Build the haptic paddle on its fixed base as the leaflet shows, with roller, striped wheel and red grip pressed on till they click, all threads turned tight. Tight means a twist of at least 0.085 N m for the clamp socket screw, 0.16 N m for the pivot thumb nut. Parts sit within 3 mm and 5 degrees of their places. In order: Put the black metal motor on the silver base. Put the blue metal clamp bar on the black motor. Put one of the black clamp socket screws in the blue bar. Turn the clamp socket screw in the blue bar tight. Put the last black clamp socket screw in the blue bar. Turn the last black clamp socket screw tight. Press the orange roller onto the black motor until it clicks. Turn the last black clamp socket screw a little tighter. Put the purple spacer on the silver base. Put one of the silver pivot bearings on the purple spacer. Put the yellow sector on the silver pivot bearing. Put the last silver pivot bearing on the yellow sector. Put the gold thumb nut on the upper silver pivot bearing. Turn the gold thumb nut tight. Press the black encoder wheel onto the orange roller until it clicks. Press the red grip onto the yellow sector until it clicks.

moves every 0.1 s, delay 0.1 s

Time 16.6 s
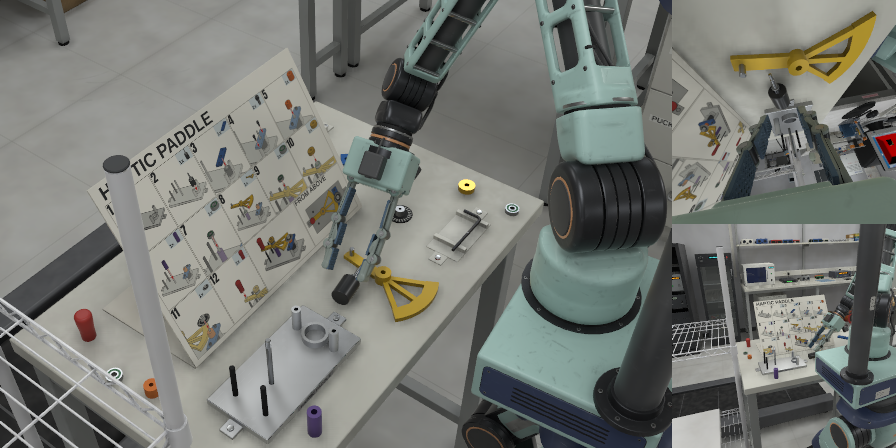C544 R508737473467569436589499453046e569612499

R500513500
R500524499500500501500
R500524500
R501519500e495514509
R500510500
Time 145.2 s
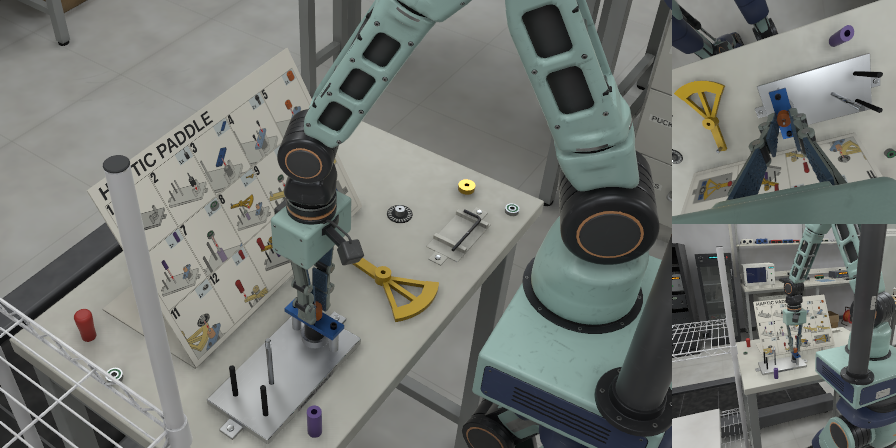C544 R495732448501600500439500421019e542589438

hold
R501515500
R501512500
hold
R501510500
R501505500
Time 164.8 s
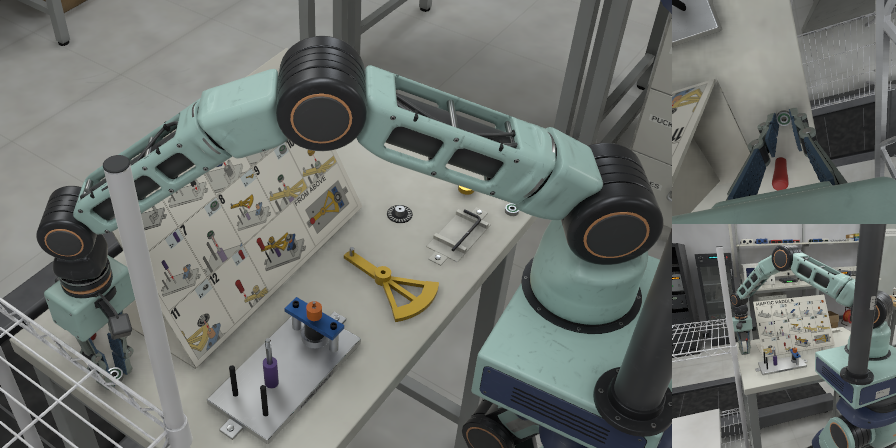C544 R425749433500600500441500420021e499632432

R500494500
R501487500
R509478499
R518473499
R529469498
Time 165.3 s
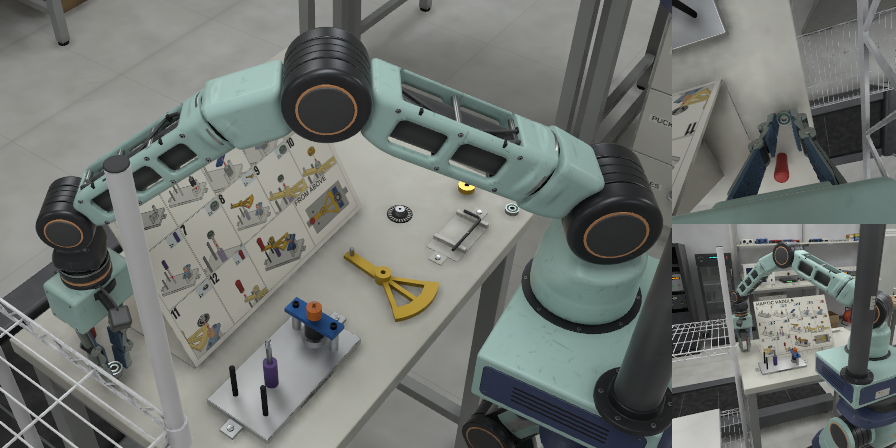C544 R426744432500600500441500420021e501628432

R537472498
R541474497
R543476497
R545478497
R545480497
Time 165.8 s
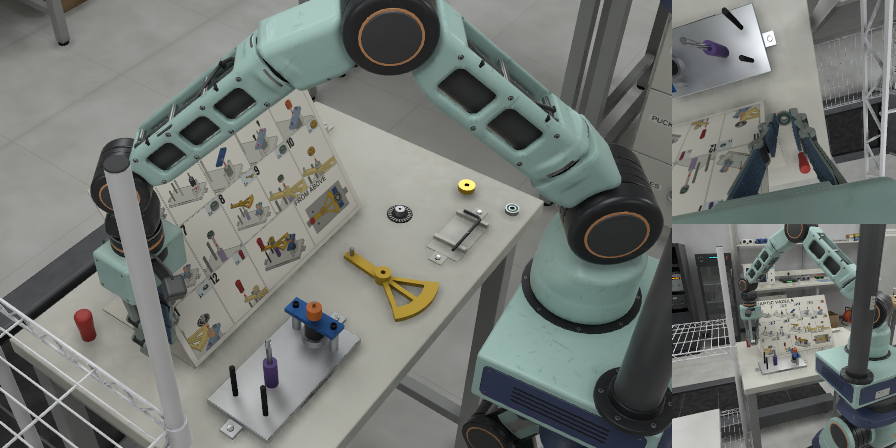C544 R446728431499600500441500420021e517606431

R545482497
R545485497
R546489497
R543494497
R531502497
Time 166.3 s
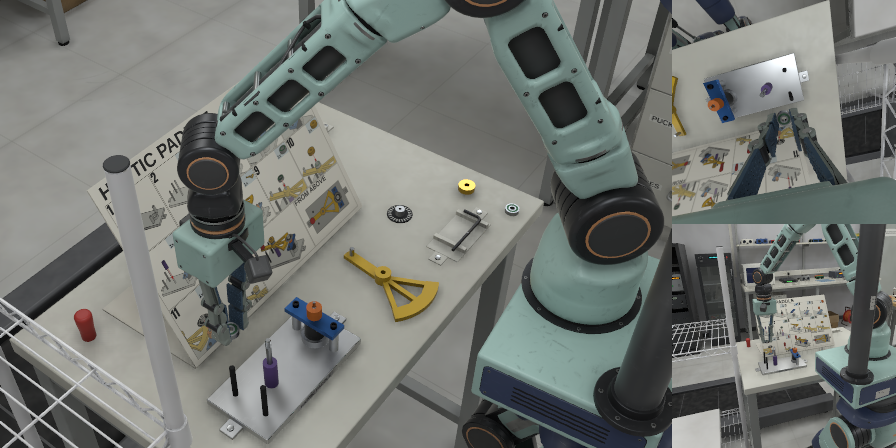C544 R471719429499600500441500420021e538591430

R519509498
R508508499
R502503500500500499500
hold
hold
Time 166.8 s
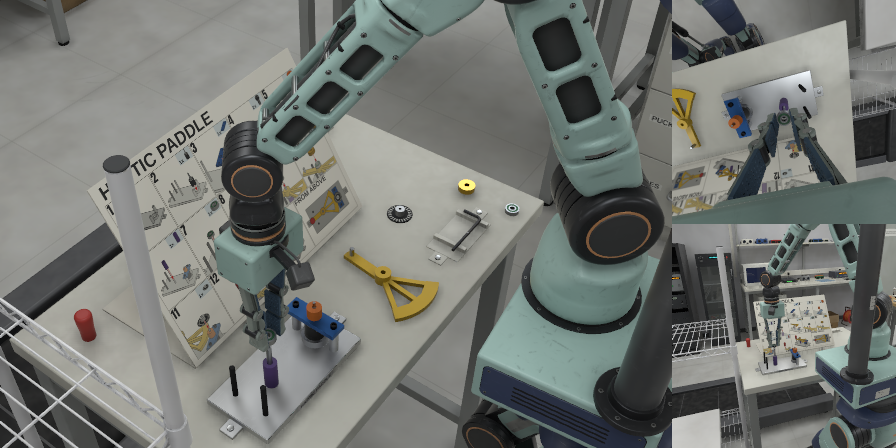C544 R480721428501600500441501420021e542589430

R500504500
R500508500
R500507500
hold
hold
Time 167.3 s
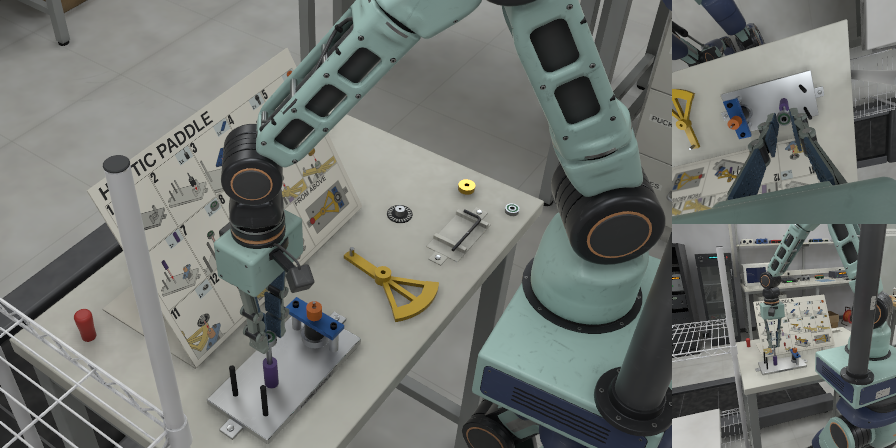C544 R480722428501600500441500420021e541589430

R500503500
R500501500500500500511
hold
R500500500
hold
R500499500
R500496500
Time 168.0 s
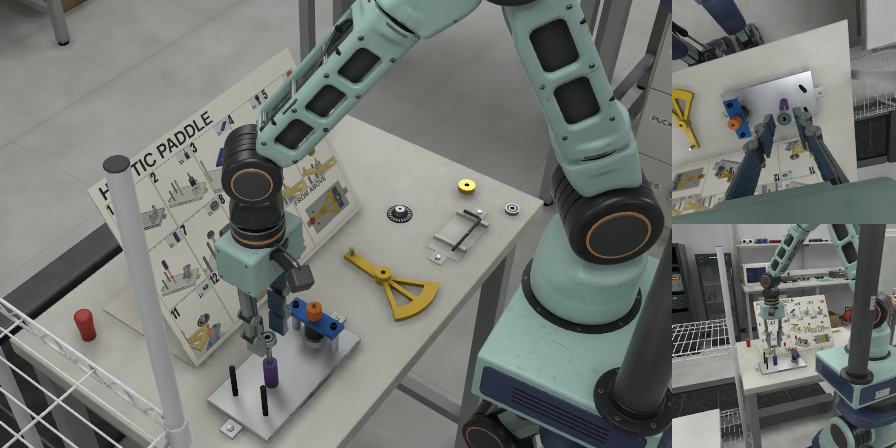C544 R480722428501600500441500420032e541589430

R500493500
R500494500
hold
hold
R500501500500500500480
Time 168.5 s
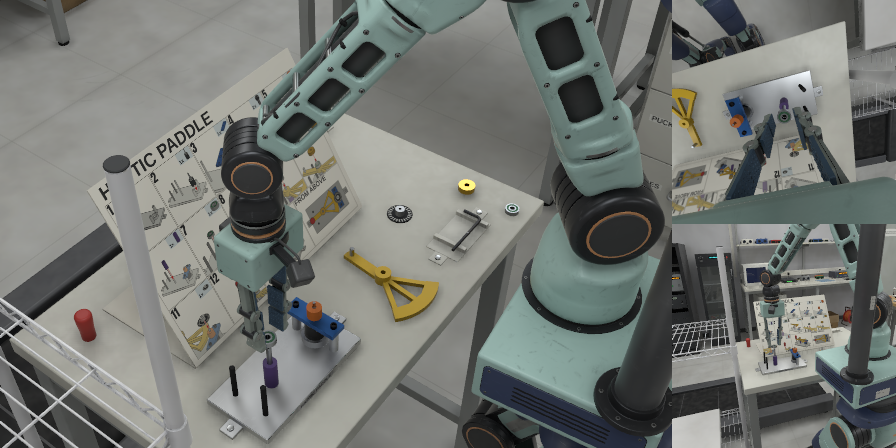C544 R481720428501600500441500420032e543589430

hold
R500500500
hold
R500501500
R500509500
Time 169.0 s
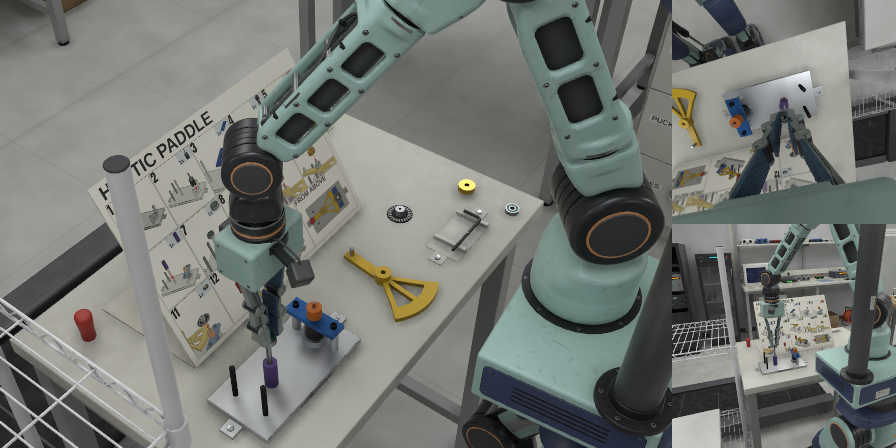C544 R480720428501600500441500420012e543589430

R500517500
R500515500
R500514500
R501516500
R501520500
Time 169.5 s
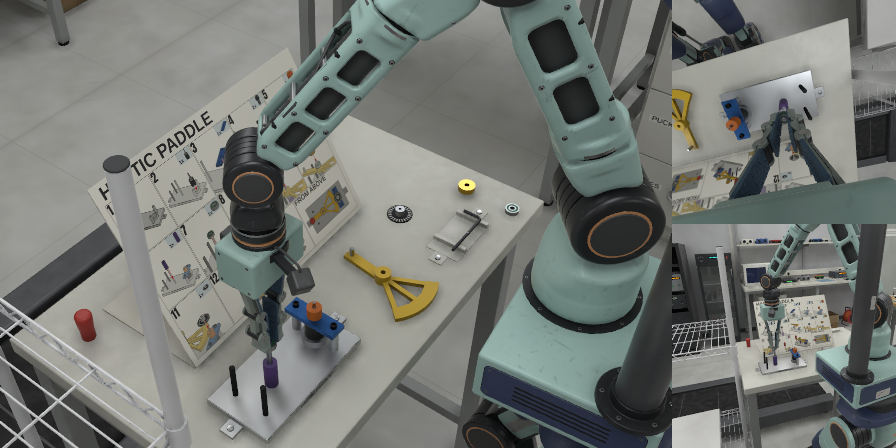C544 R480724428500600500441500420012e540590430

R500523500
R500523500
R500523500
R501522500
R501519500
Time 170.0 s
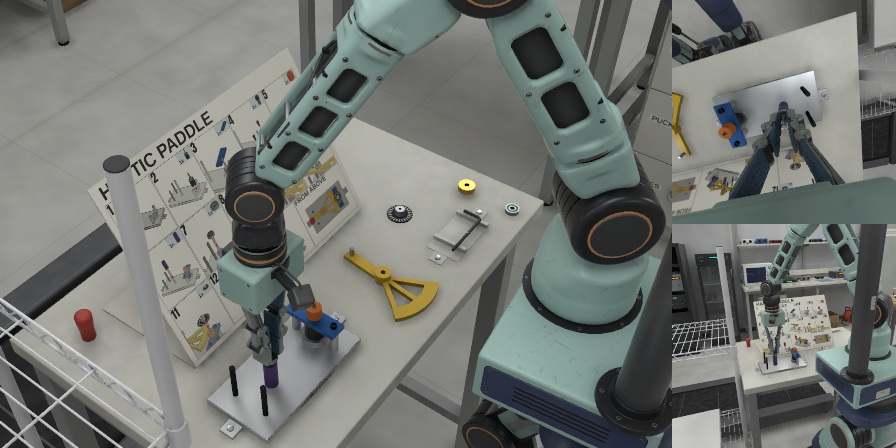C544 R480731428500600500441500420012e535593430

R500515500
R500516500
hold
hold
R501493500
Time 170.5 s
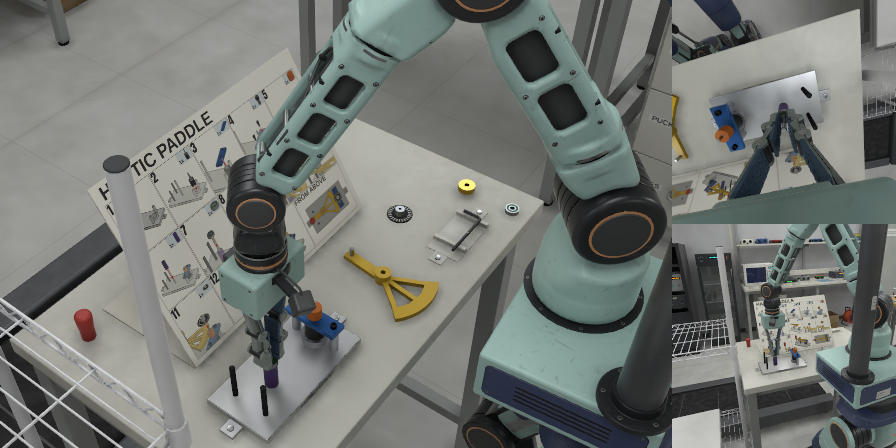C544 R480733428500600500441500420012e534594429

R501473500
R500466500
R502475502
R507483511500501500500
R515484521500502500534
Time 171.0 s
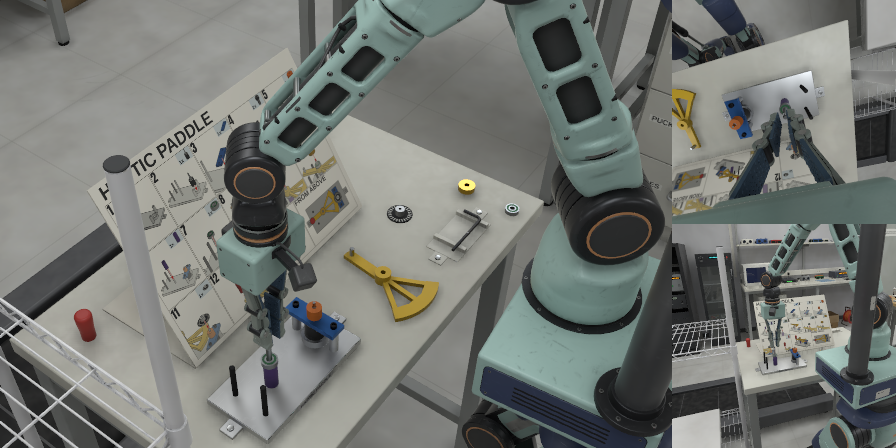C544 R481721429500600500441500420012e542589430

R526490532500503500500
R532498541500503499500
R533505544500503499500
R533509543500503500500
R533512542501503500500
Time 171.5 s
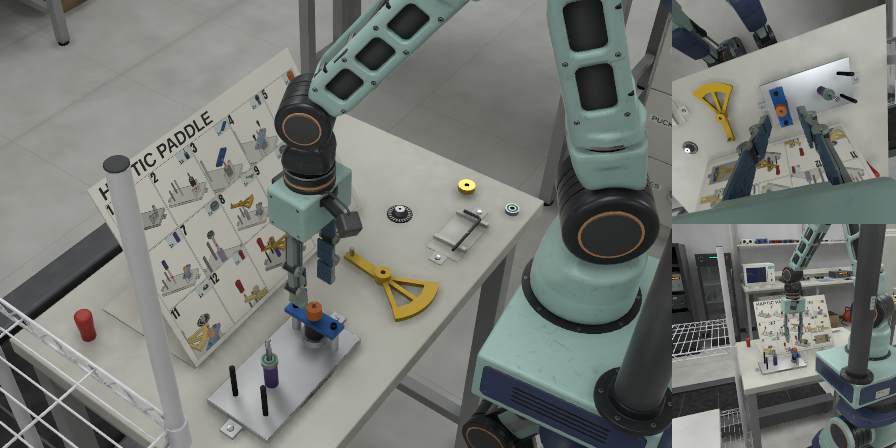C544 R497719448500600499436500423046e554584435

R533515543501504499500
R532518542501504499500
R530522540501503500500
R529527537500503500500
R526530533500503499500
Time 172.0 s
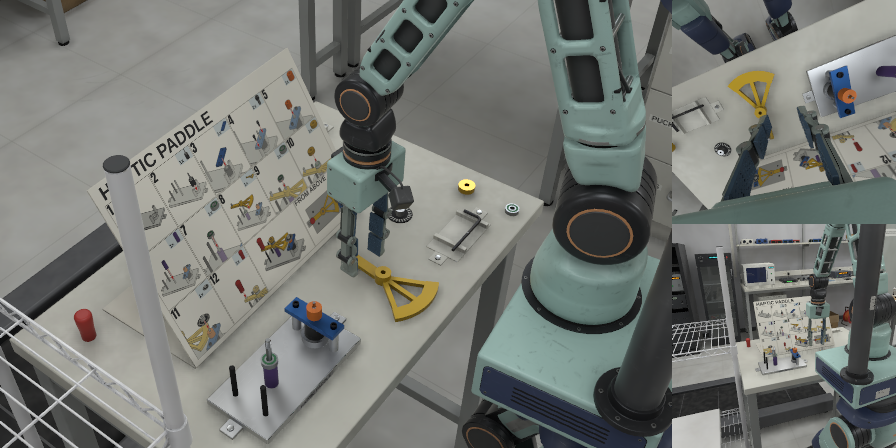C544 R515729470500600499431499427046e555585442

R518529523501502499500
R510525513
R504514504
R501505501
hold
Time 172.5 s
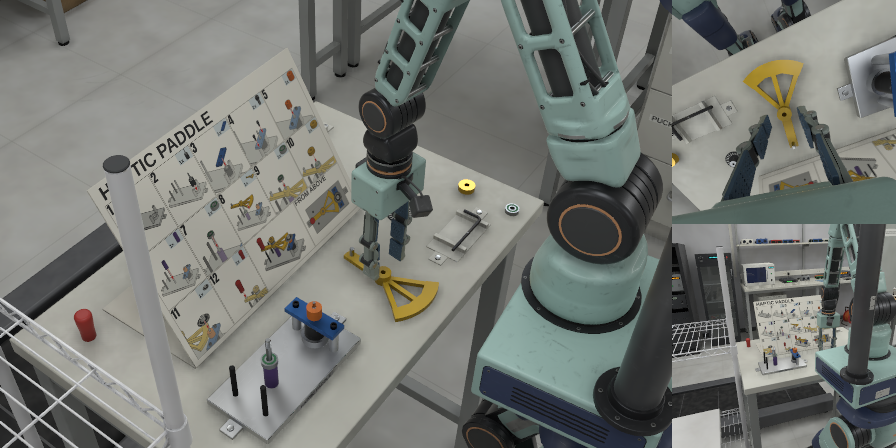C544 R522741478501600499430500429046e546590454

hold
R499508500
R499517500
R499518500
R500512500
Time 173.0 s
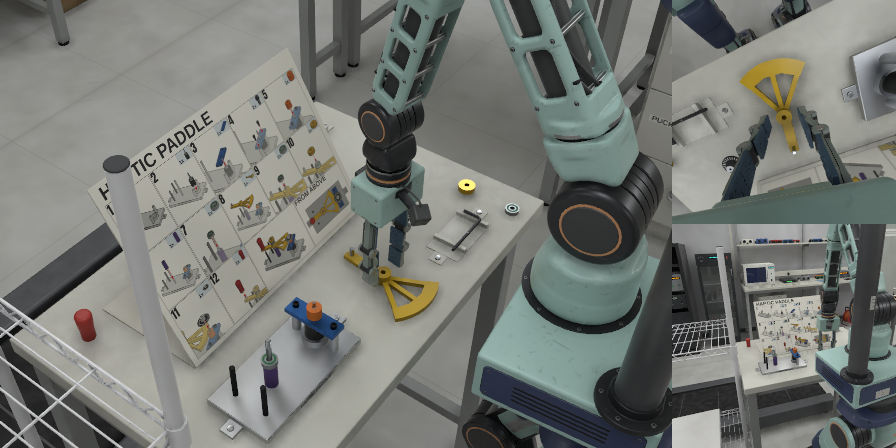C544 R522746479501600499430500429046e543592456

R500505500
R500502500
hold
R500500500500500500460
R500500500500500500460
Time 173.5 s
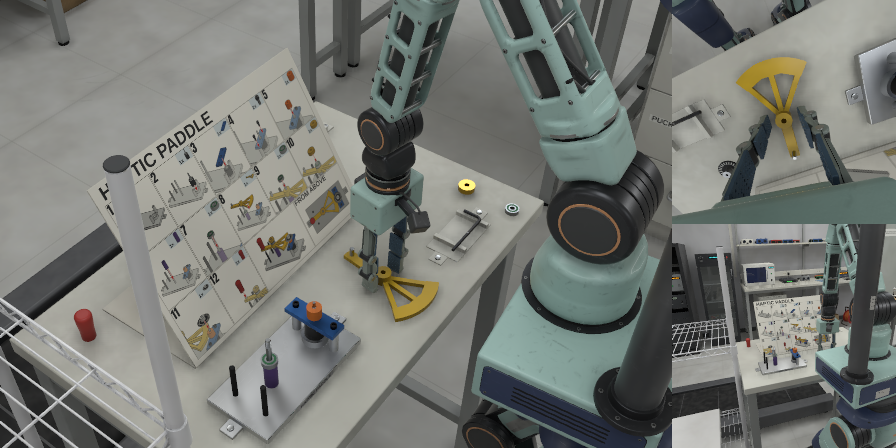C544 R522748478501600499430500429046e541594459

R500500500500500500460
R500500500500500500461
hold
hold
hold
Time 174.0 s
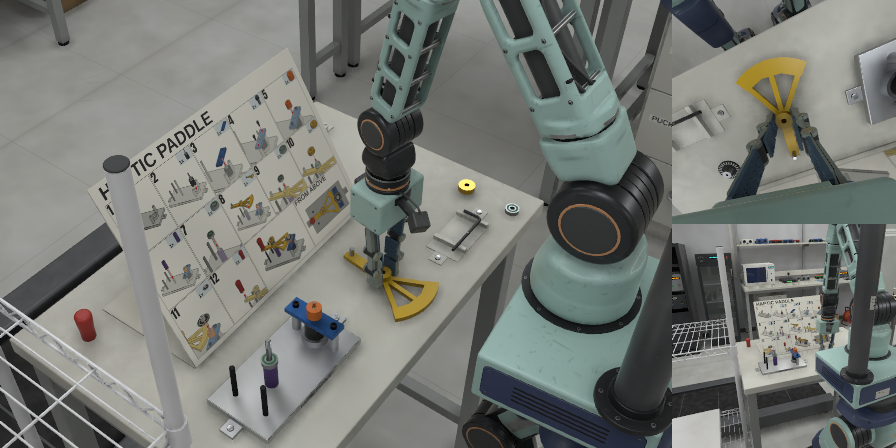C544 R522748478501600499430500429025e541594459

hold
R500494500
R499487499500498500500
R495479493500489500500
R489472485500479500500
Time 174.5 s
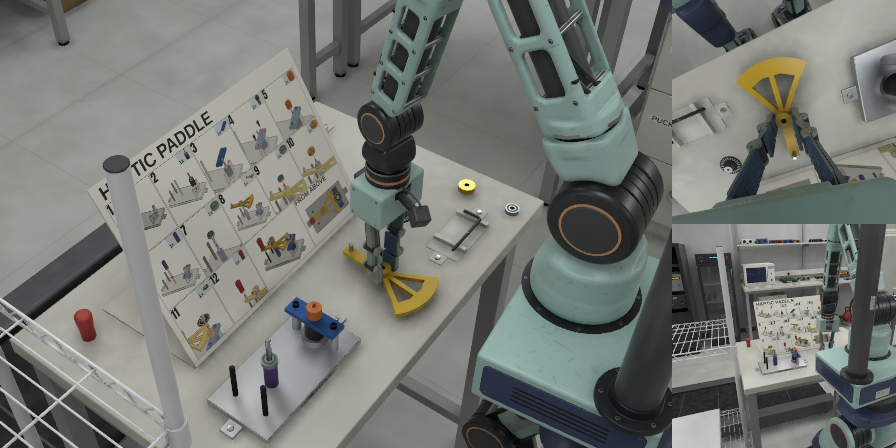C544 R521744478501600500432500426024e543593457

R482471476500472500500
R477471471500467500500
R475474468500466500500
R473476466500466500500
R472477465500466500500
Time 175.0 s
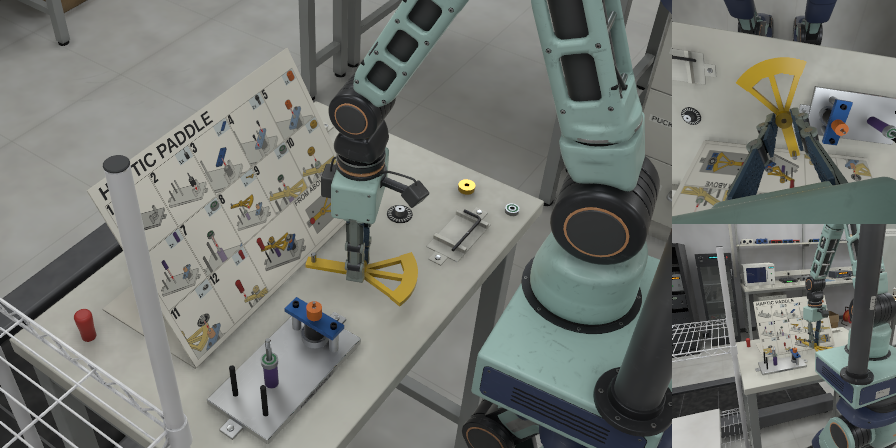C544 R510728464500600501483501401024e553586444

R472479465499467500500
R473482464499467500500
R472483463499466500500
R471486463499467500500
R470489463499467500500
